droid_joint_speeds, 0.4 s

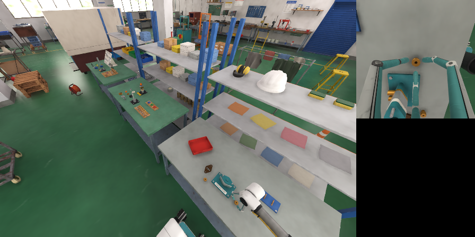R joints 70 44 -93 117 70 -82 -74, 488 -133 891, -1 0 -100, -86 51 1, 44, tips 0 -28 200, 24 14 200, -24 14 200. Torso joints 458. Base. Camera 37 50 1986, 50 50 -71, 71 -71 0

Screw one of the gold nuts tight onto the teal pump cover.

[-0.03, -0.02, -0.07, -0.06, -0.06, 0.08, -0.01, 0.75, 0.000, 0.000, 0.000, 0.000, 0.000, 0.000, 0.000, 0.000, 0.000, 0.001, 0.000, 0.000, 0.000]
